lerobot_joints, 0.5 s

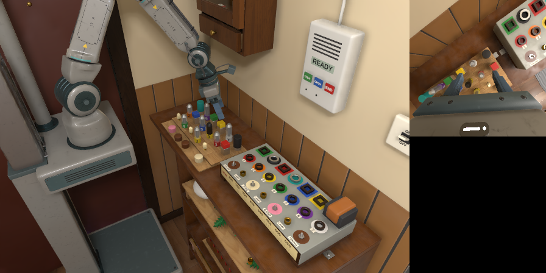R joints -13 24 -30 125 23 19 -6, 508 -124 164, 26 -14 -95, -48 -87 0, 68. Torso joints 581. Base. Camera 39 -954 776, 34 72 -61, 88 -46 -5
{"j1.pos": -12.6, "j2.pos": 24.1, "j3.pos": -30.3, "j4.pos": 124.5, "j5.pos": 23.3, "j6.pos": 18.9, "j7.pos": -5.8, "grip.pos": 62, "t1.pos": 581.2, "forward.pos": 0.0, "left.pos": 0.0, "turn_left.pos": 0.0}

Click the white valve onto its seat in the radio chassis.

{"j1.pos": -3.9, "j2.pos": 31.4, "j3.pos": -17.9, "j4.pos": 124.0, "j5.pos": 29.4, "j6.pos": 3.1, "j7.pos": -9.6, "grip.pos": 34, "t1.pos": 581.3, "forward.pos": -0.2, "left.pos": 0.0, "turn_left.pos": 0.0}
